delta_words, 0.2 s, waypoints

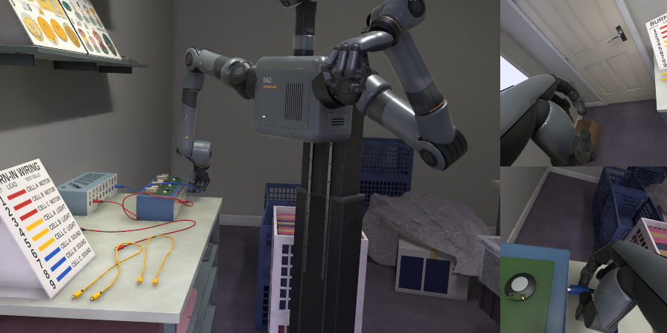R -222 457 2121, -36 93 -2, 36 16 92, 0, tips 15 36 107, 25 55 109, 6 45 63, -14 43 56. L 188 8 1060, -17 98 -11, 80 20 56, 10, tips 18 -28 107, 26 -65 109, 6 -44 75, -13 -40 67. Base. Camera 1307, 1 16 99, 100 -4 0

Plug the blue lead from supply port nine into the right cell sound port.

R left 2 near 1 tipaway 0t505519489i498481486m500500500r500499500 L right 0 open 1t500500499i500499500m500500500r500499500 B500500500
